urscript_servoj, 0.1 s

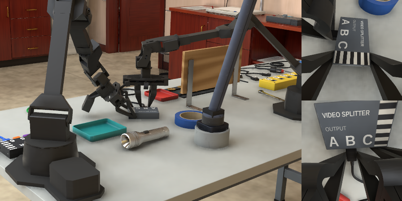R joints 62 47 55 -2 78 90, 331 15 21, 4 -1 -100, 47 88 1, 19. L joints 41 28 104 54 52 68, 309 77 12, -31 -58 -76, -88 47 0, 60. Camera -1022 918 531, 79 -54 -29, -56 -83 3
servoj([1.0759, 0.8249, 0.9577, -0.0409, 1.3537, 1.5742]) # right
rq_move(182) # right
servoj([0.7239, 0.4820, 1.8167, 0.9394, 0.9057, 1.1806]) # left
rq_move(24) # left

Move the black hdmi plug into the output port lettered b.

servoj([1.0721, 0.8250, 0.9576, -0.0366, 1.3513, 1.5654]) # right
rq_move(197) # right
servoj([0.7239, 0.4815, 1.8165, 0.9393, 0.9016, 1.1861]) # left
rq_move(40) # left
